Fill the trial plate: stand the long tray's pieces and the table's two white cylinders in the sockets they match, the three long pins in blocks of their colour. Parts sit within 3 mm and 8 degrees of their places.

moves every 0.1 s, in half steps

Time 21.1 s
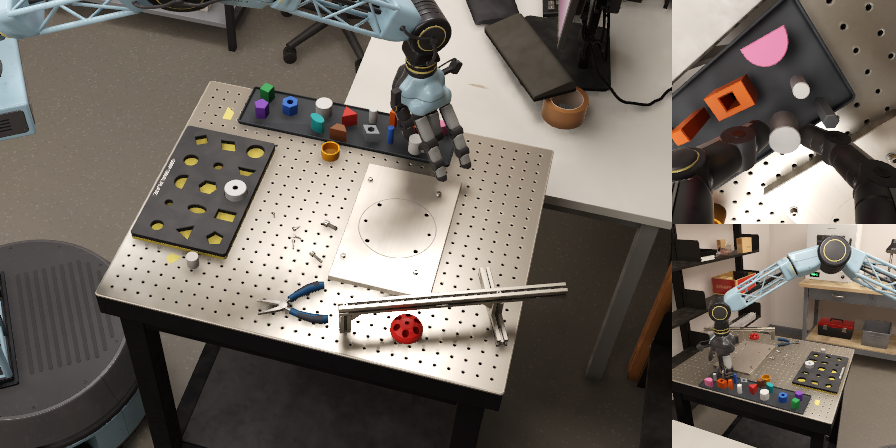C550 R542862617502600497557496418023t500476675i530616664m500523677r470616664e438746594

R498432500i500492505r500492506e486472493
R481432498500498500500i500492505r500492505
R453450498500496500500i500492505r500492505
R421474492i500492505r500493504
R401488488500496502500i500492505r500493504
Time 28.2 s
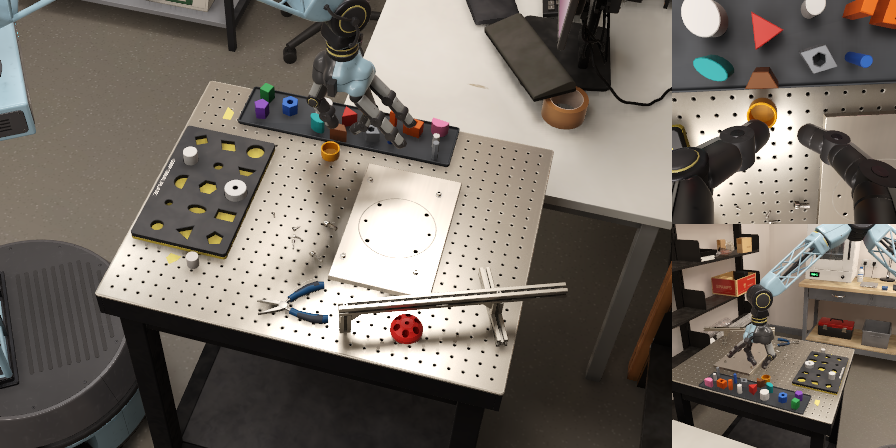C550 R509851616503600498594496467025t500475676i530624657m500522678r470625657e416717577

R610500516500482498500
R611500512500482498500
R609502514500482498500
R609502514499484496500e557582527
R609502514499484496500
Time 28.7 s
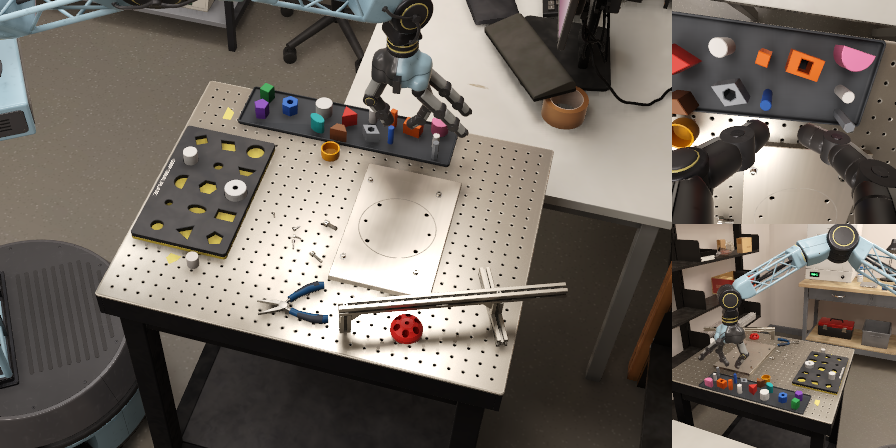C550 R536851619504600499598496481025t500475676i530624657m500523678r470625657e431737582

R604502511499484496500
R584510511500486498500
R559516510500488498500
R532514506
R513504501
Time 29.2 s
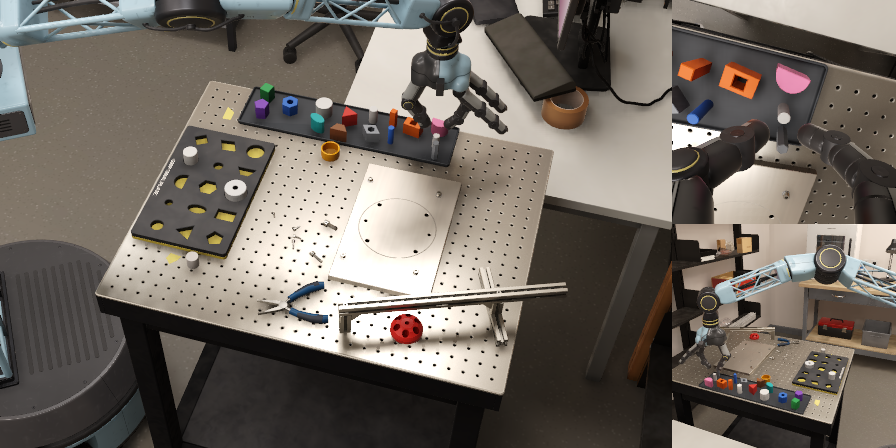C550 R552854621504600500600496491025t500475676i530624657m500523678r470625657e441755591

hold
hold
hold
R502512500500500498500
R502526500
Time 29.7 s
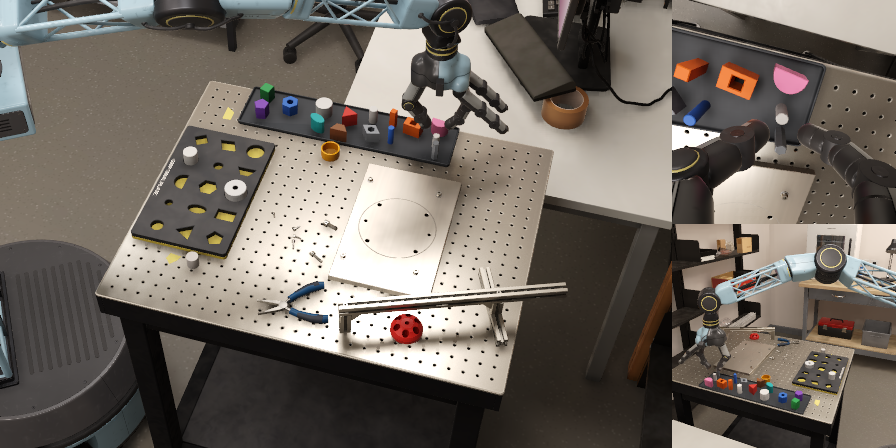C550 R553855621505600499599495491025t500475676i530624657m500523678r470625657e441755591

R500540500500500498500
R500544500t500503500m500498500
R500536500t500506500m500495500
R500528500m500495500e505518493
Rt500506500m500495500
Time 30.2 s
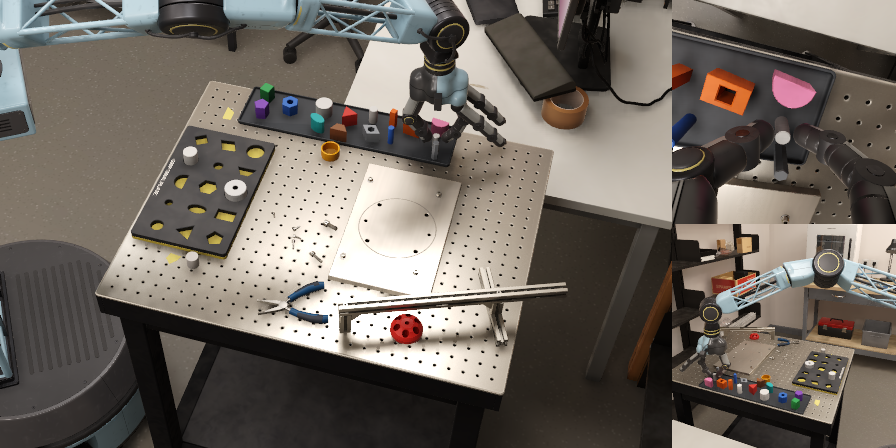C550 R553864621506600499599494491015t500480676i530624657m500518678r470625657e443759591

Rt500506500m500495500
R500498500t500506500m500495500
Rt500502499m500497499
Rt500504498i500498502m500493497r500497502
Rt500506497i500493506m500488495r500493506
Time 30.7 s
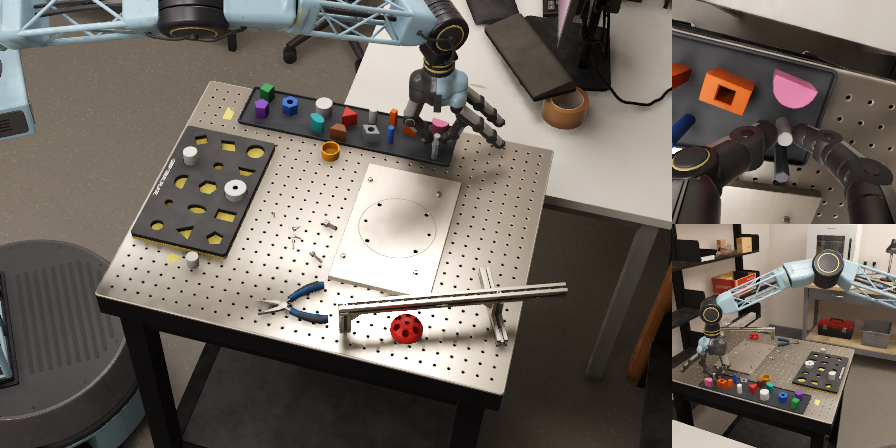C550 R553864621506600499599494491010t500483676i530624657m500516679r470624657e443760590

Rt500508497i500493506m500488495r500493506
R500492502t500508497i500492506m500487495r500492506
R500478502i500492506r500492506
R500454500i500492506r500492506
R500434500i500492505r500492505
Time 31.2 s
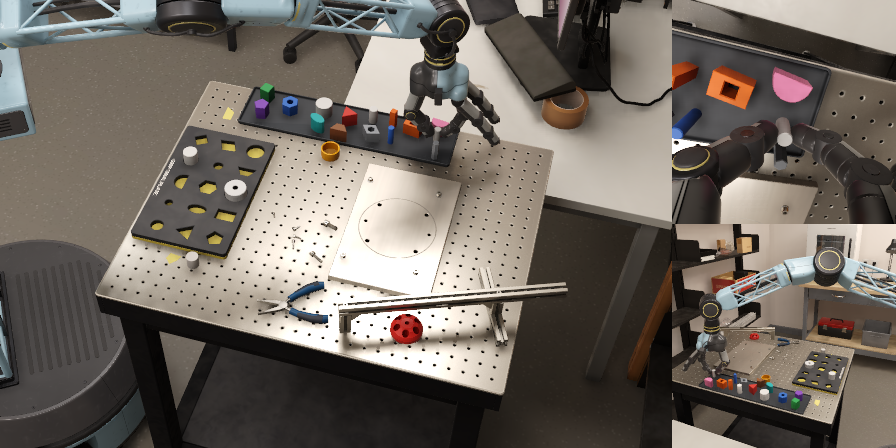C550 R553858621506600499599494491009t500483676i530611668m500515678r470611668e442758590

R482432493500498500500i500492505r500492505
R454450485500496500500i500492505r500492505
R423474473500494500500i500492505r500492505e451418441
R403488467500492500500t500508497i500493504r500493504e443416432
R393496465500492502500e437418434
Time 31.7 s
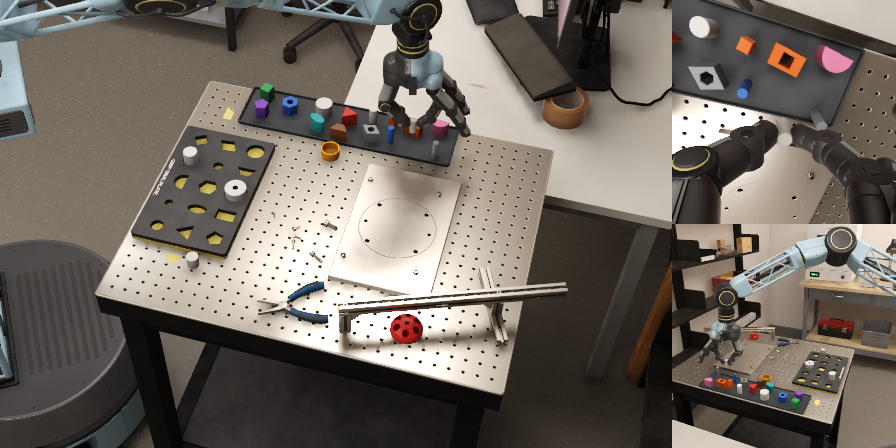C550 R537850616507600499600493496009t500483676i530600675m500515678r470599675e432740581

R390498464502492502500e435422442
R390500464502492502500e434428448
R390500464500492502500e433434455
R391500466500494502500i500498500r500499500e434438459
R392500463500494502500e433442463
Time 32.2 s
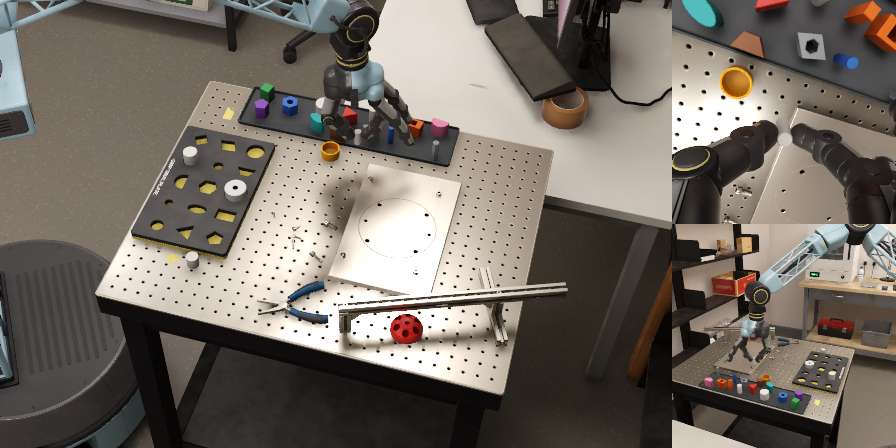C550 R509850607508600500600492502009t500483676i530597675m500515678r470597675e415721569

R392500463500492502500i500498501r500498500e431444465
R392500463500492502500i500498501r500497501e430446470
R391498466500492502500e431448474
R390500464500492502500e430452476
R392500463500492502500e428454480
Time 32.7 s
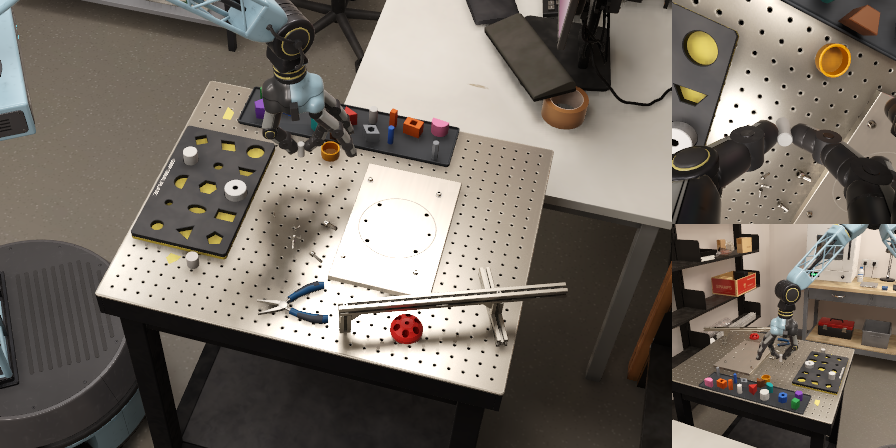C550 R482850598508600500599492509009t500483676i530595676m500515678r470595676e397707562

R392500463500492502500e427456483
R393498465500492502500e427458485
R393500465500492502500e426458489
R393500465502494500500e427460491
R393500465502494500500e425462493
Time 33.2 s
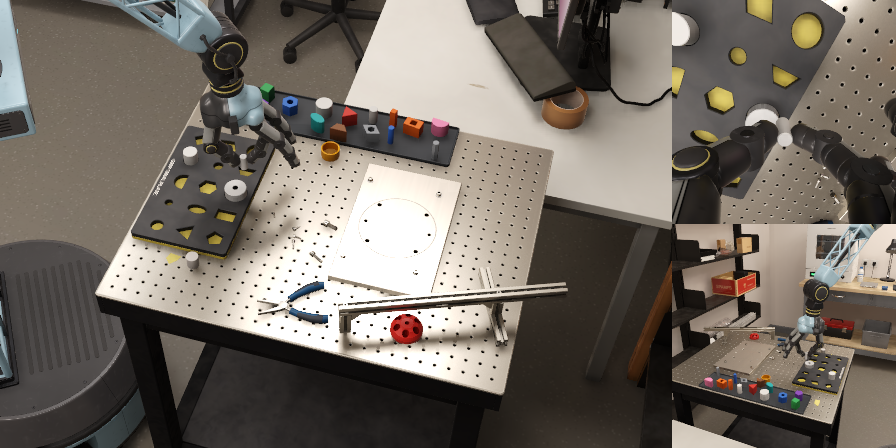C550 R455849589509600501598491516009t500483676i530595676m500515678r470595676e378695560

R390500464500492502500e424464498
R392500463500492502500e424468500
R393504465500492502500e427472501
R395508465500492500500e433476500
R410526470500492500500
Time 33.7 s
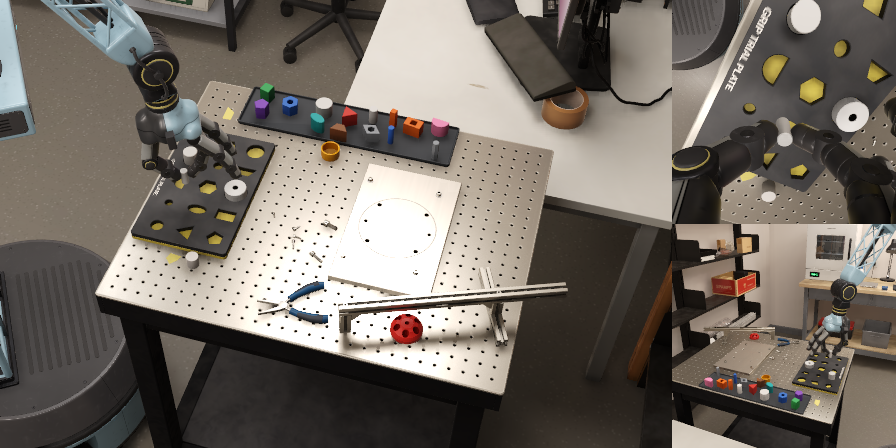C550 R428851580510600502597490523009t500483676i530595676m500515678r470595676e359687561

R437546481500494502500
R465552491500496502500
R489538496
R496518499
hold
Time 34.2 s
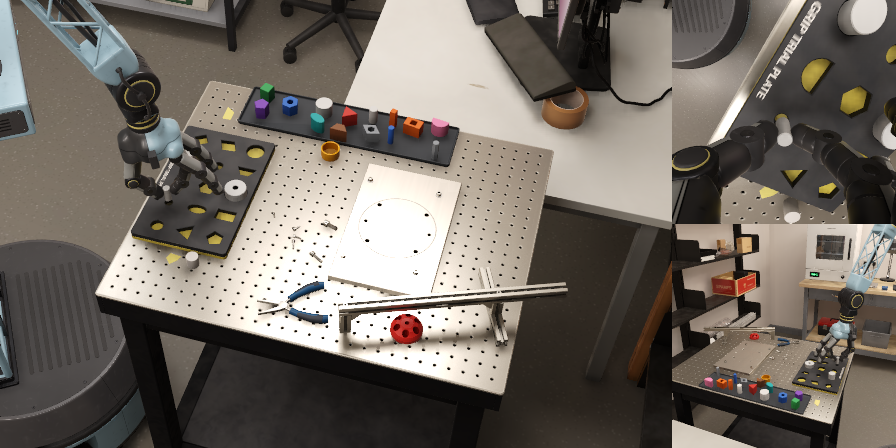C550 R421860578509600502596490526009t500483676i530595676m500515678r470595676e363689559

hold
hold
hold
R502506500498500502500
R502512498
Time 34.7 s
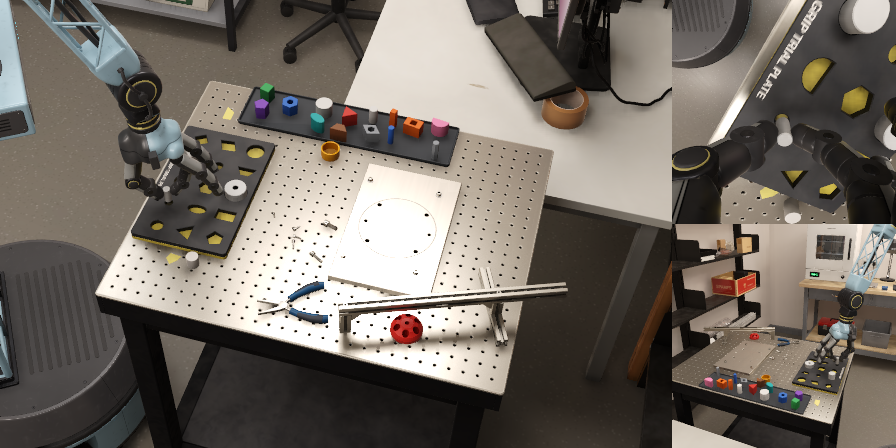C550 R421860578508600502596492526009t500483676i530595676m500515678r470595676e364689560

R500514500498500502500
R500512500
R500512500
R500512500
R500508500
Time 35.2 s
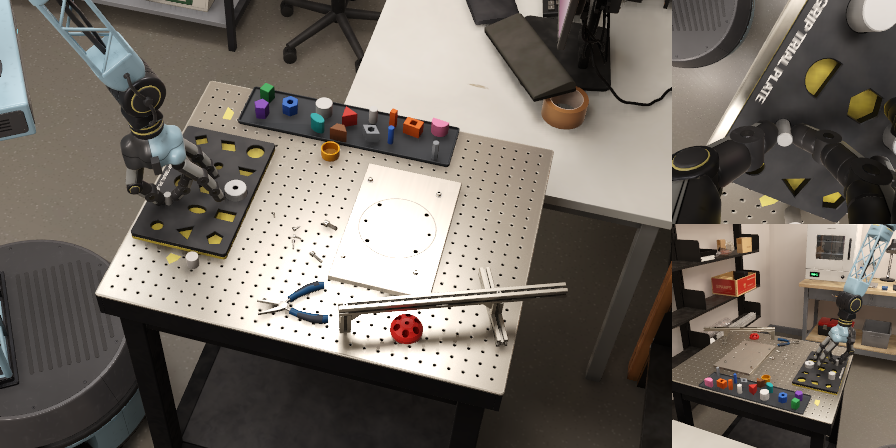C550 R421864578508600501596492526009t500483676i530595676m500515678r470595676e368690560

hold
hold
hold
Rt500504499m500494498
Rt500501500m500499500
Rt500499500m500501500
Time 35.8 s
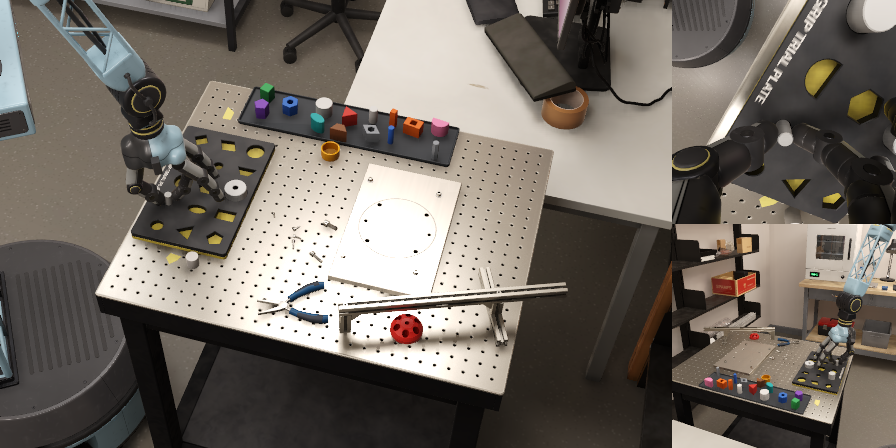C550 R422864578508600501596492526010t500483676i530595676m500517679r470595676e369691560

Rt500499500
Rt500498500m500500499
Rt500498500m500500499
Rt500493500i500502499m500504499r500502499
Rt500492500i500515492m500505500r500515492
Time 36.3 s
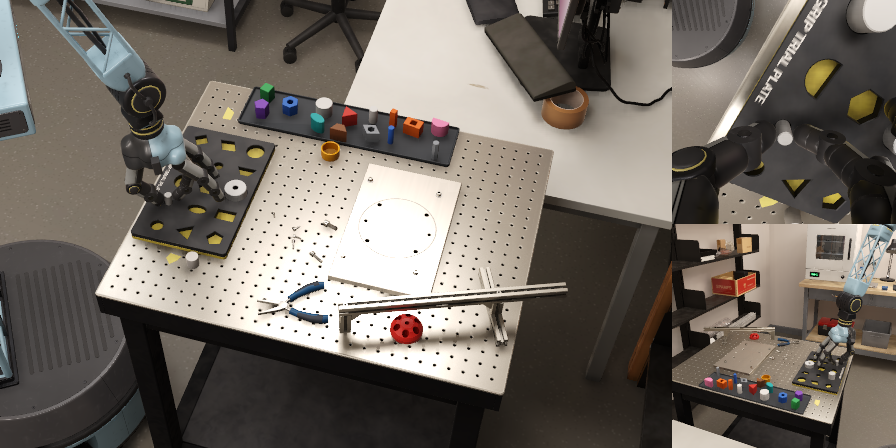C550 R422864578508600501596492526016t500480676i530596676m500519678r470596676e369691560

Rt500492500i500520489m500504500r500517491
Rt500494500i500520488m500501500r500516490
R498496500i500515489r500515489
R498488500i500510492r500513490
R500474500t500501500
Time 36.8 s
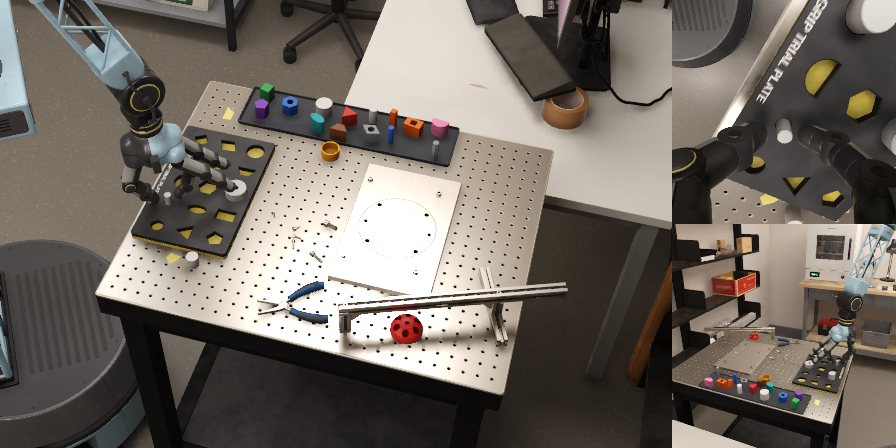C550 R421862578508600501596492526026t500473676i530621661m500522678r470621660e367690560

R500460500t500503500i500505496r500505496
R513452505500496500500t500497500m500505500e453486498
R538450517500490500500m500506500e467494490
R569460528500484500500i500502498e503510483
R594478538500480502500
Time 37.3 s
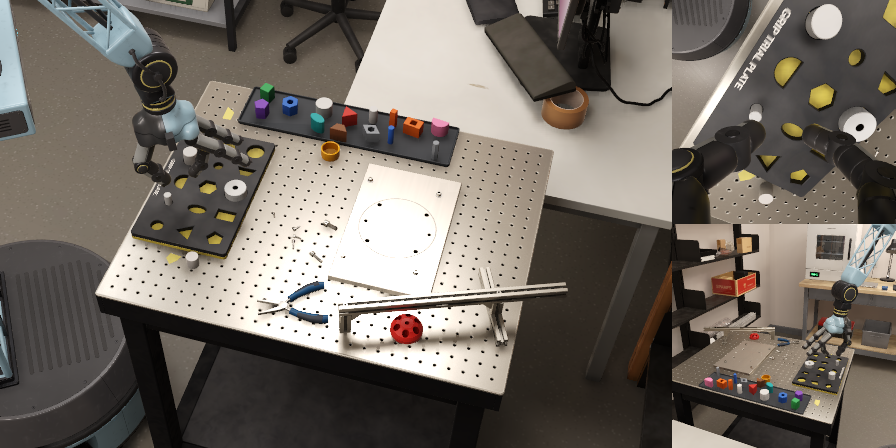C550 R430851582508600501594492533033t500471676i530623659m500527678r470624657e360688560

R606496545500480502500
R610502546500480502500i500503497
R608502549500480500500e577548480
R608500547500478500500e576552480
R608500547500478500500e577552488
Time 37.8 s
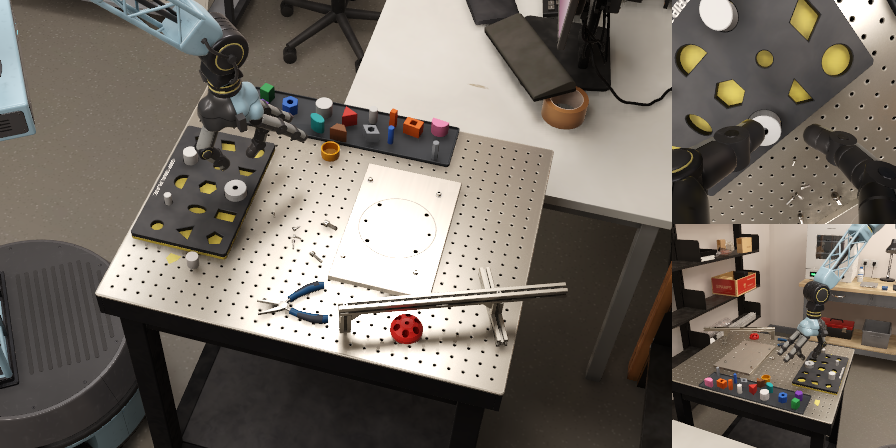C550 R458851593505600502587494550034t500470676i530623659m500528678r470624657e379699554

R610500548500478500500e579552496
R608500549500480498500e578554500
R608500547500480498500
R608500547500480498500
R608500547500478498500
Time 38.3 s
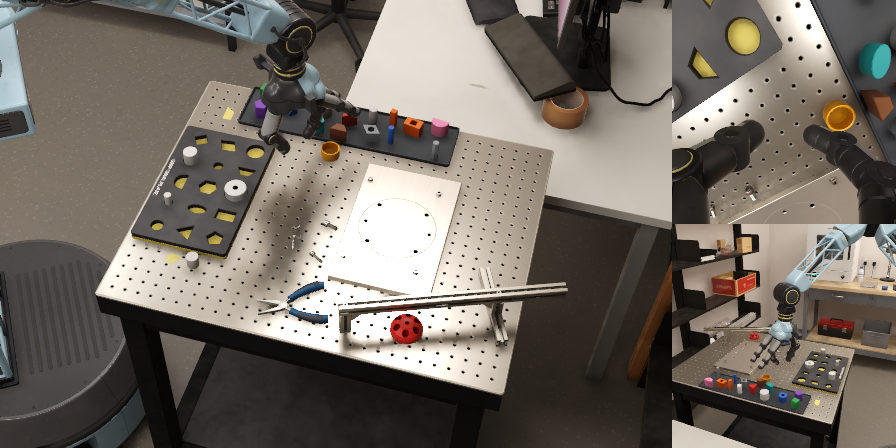C550 R485851606504600503576495565034t500470676i530622659m500528678r470624657e399714554

R608500547500478500500e575564517
R608500547500480500500e574568521
R608502547500480498500e574568530
R608502547500480498500e571566538
R608500547500478498500e571568544
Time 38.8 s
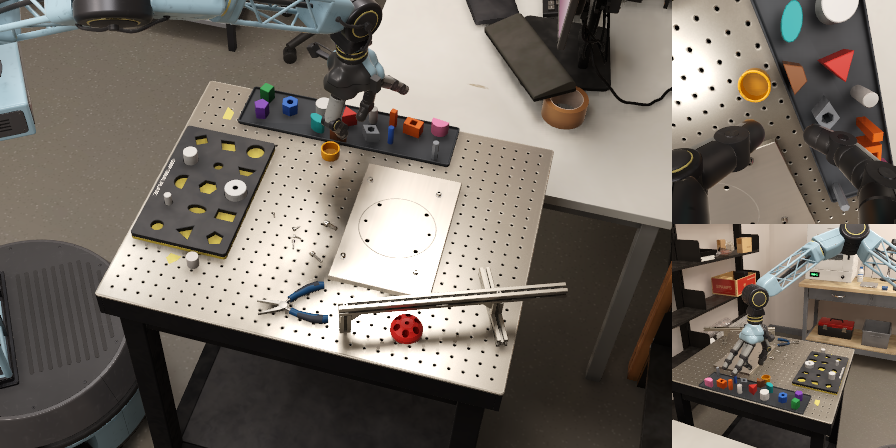C550 R512851617502600504563495578034t500470676i530622659m500528678r470624657e418731561

R610500546498478498500e570572553
R610500548498478498500
R608500549500480498500
R595504543499482496500
R574512531499486496500
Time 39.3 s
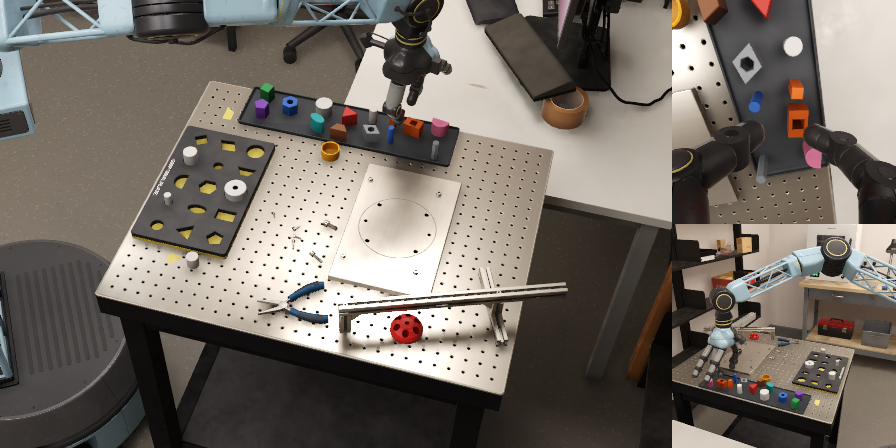C550 R538852629501600504548496587034t500470676i530622659m500528678r470624657e435750576

R545512519497490496500
R520508506
R504500501
hold
hold
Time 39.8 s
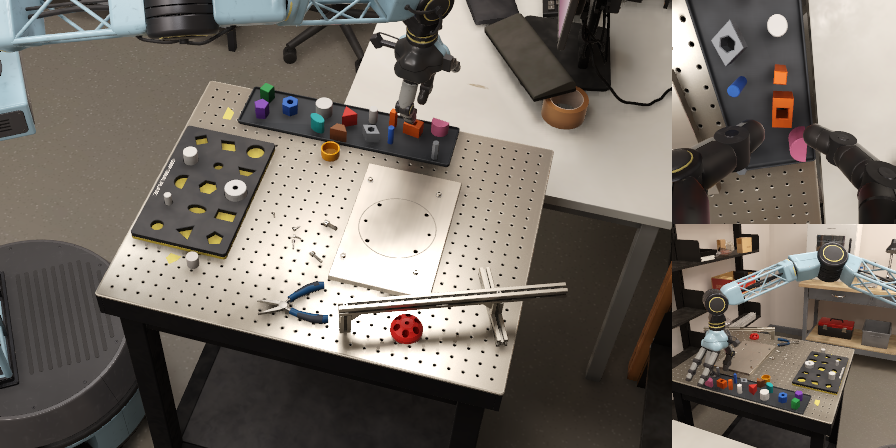C550 R542853630502600503546496589034t500470676i530622659m500528678r470624657e439755582

R502512500e500512492
R502526500502500500500
R502542498
R500546500t500501500i500502498m500499500
R498540500t500504500m500495500
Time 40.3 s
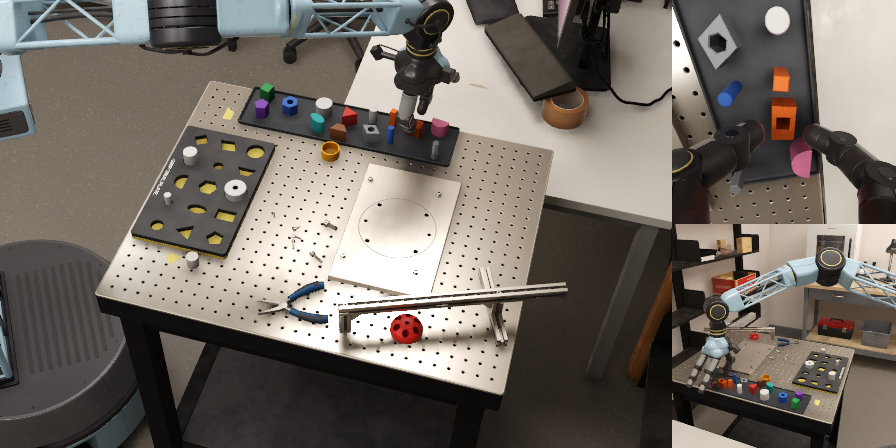C550 R543861630502600504546496589033t500471676i530622659m500527678r470624657e440759581

R500528500500500498500
R500514500t500504500m500495500
R500506500t500504500m500495500
Rt500504500m500496500
R500500500t500504500m500495500
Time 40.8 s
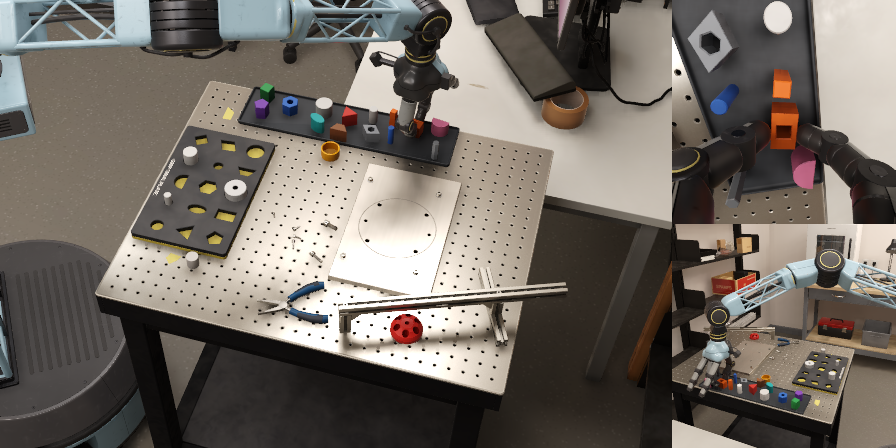C550 R543864630503600504546495589021t500476676i530621660m500521678r470624657e441761581

Rt500499500m500499500
Rt500502499i500502498m500495498r500499501
Rt500505498i500499501m500491496r500493506
R500494500t500508498i500495504m500489496
R500486500i500492506r500492506
R500472500t500507498i500492506r500492506
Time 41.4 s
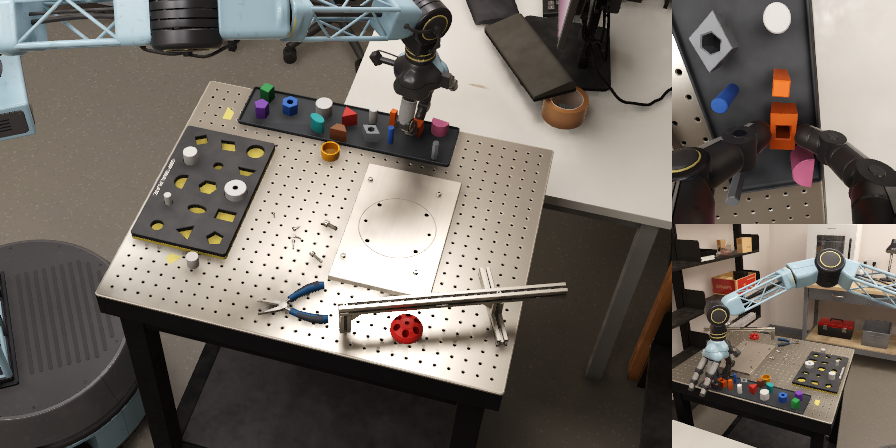C550 R543863630503600504546495589018t500477676i530616664m500519677r470617663e440760581

R500458500i500492506r500492506
R500448500i500492505r500492505
R500446500i500495503r500492505e491478498
R486454491r500492505
R462464473500498502500i500496502r500492505
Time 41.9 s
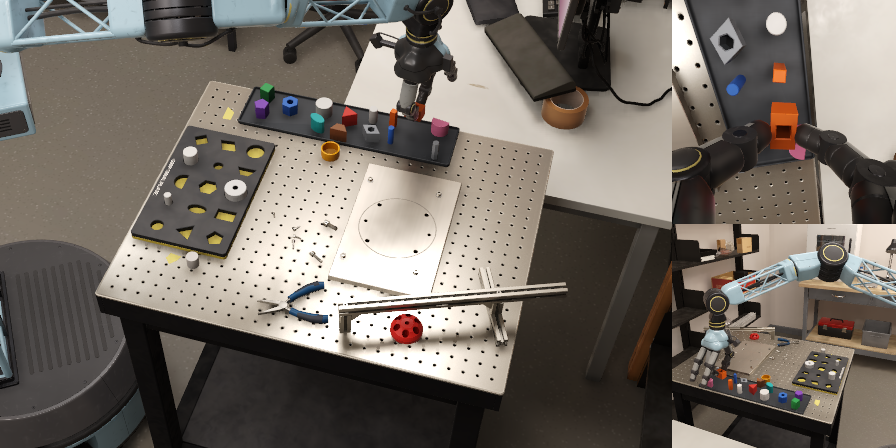C550 R542852630503600504546495589018t500477676i530606671m500519677r470605671e438754580

R436476456500496500500i500495503r500493504
R419488445500494500500i500495503r500496502e448444425
R412496443500494502500i500496502e443448422
R410500441500494502500r500498501e442452426
R410500439500494502500e439452431
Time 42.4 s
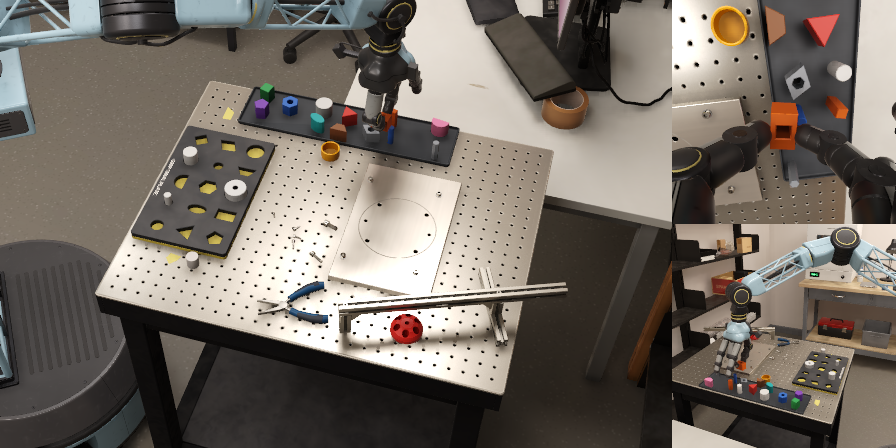C550 R523849617503600504541495591018t500477676i530600674m500519677r470598675e425739563

R408500440i500498501e435454436
R408498442503496504500e434456440
R408500442500494502500e433458445
R410500441500494502500e432462447
R410500441500494502500e430464449
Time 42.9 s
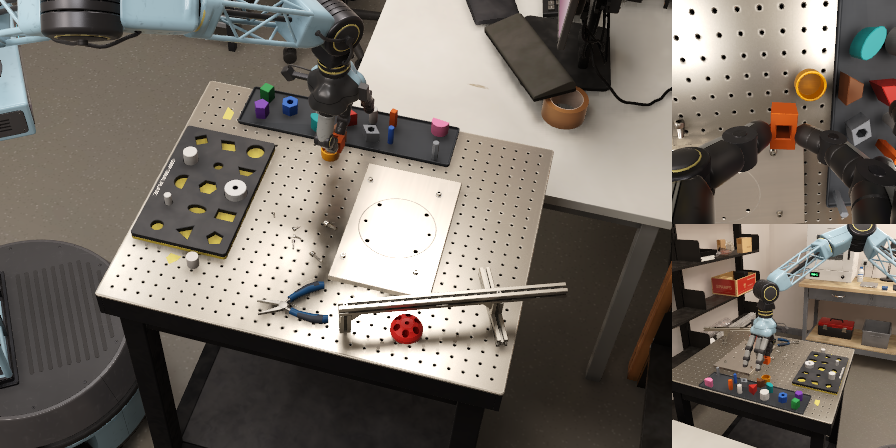C550 R502849604503600504537495593018t500477676i530598675m500519677r470597676e408728548

R410498441501494504500e429464454
R410498439500494502500e427466456
R410500439500494502500e426468458
R410500441500496502500e424470461
R410500441500494502500
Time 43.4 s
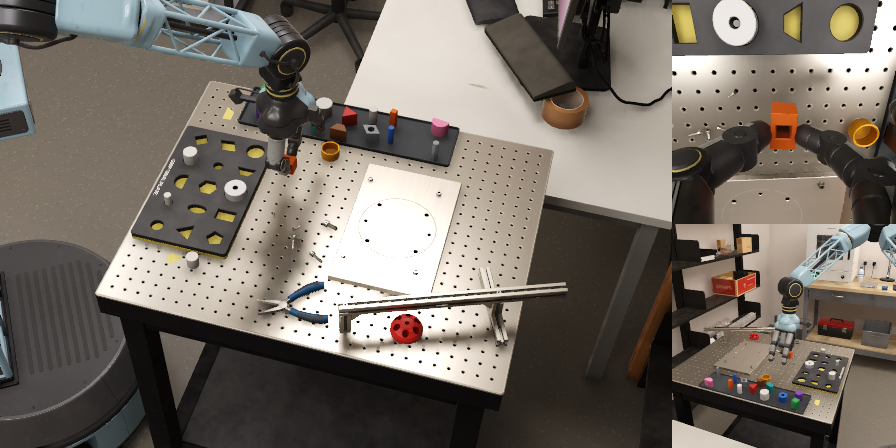C550 R477849587503600504532495595018t500477676i530598675m500519677r470597676e389719538

R410500441500494502500
R410502441500494502500e420474470
R412504443500496502500e421480472
R422518449500496502500e437490472
R443536461500496502500e464504477
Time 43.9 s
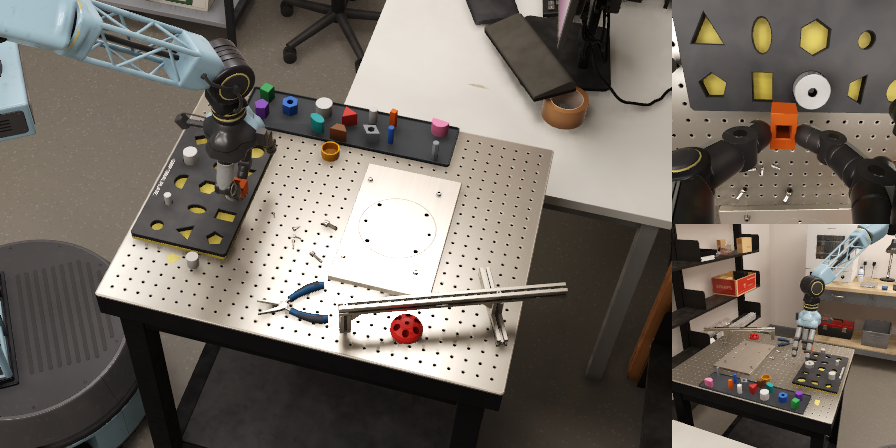C550 R455850573502600504528495596018t500477676i530598675m500519677r470597676e369712531

R467546478500496502500
R486542491
R496526499
R500516502
R502510500
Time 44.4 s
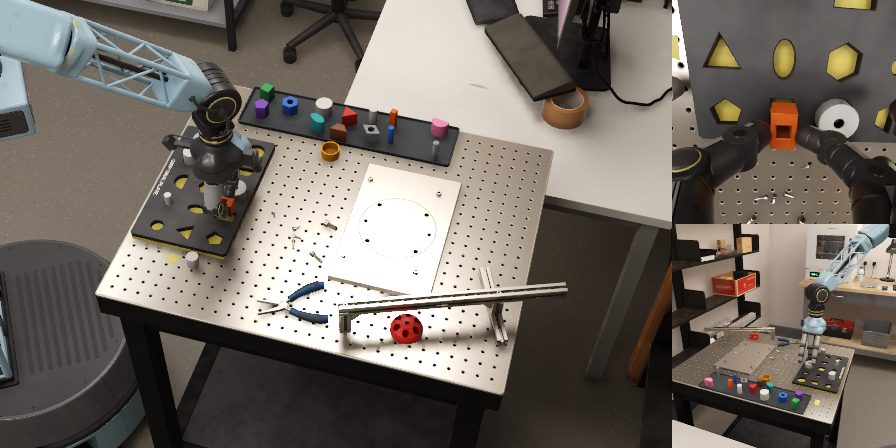C550 R451859570501600505526495596018t500477676i530598675m500519677r470597676e370715528

hold
hold
hold
R500506500498500500500
R500510500496500501500
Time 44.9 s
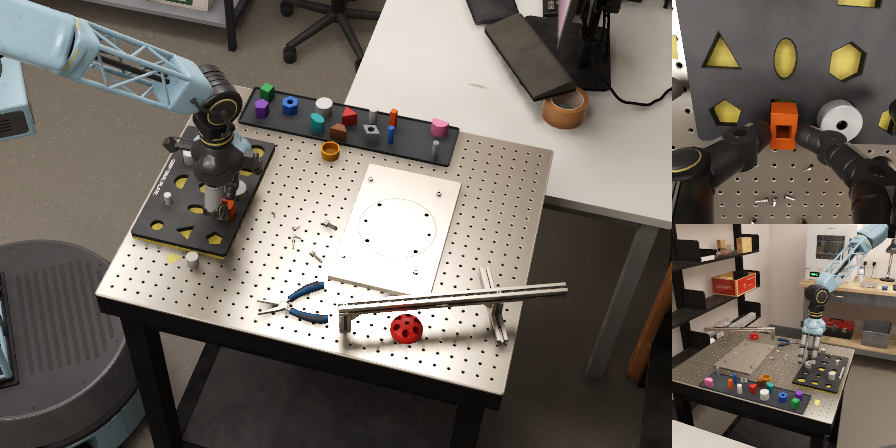C550 R451860570501600504526496596018t500477676i530598675m500519677r470597676e370716528

R500514502
R500512502
R500514500
R500514500
R500510500
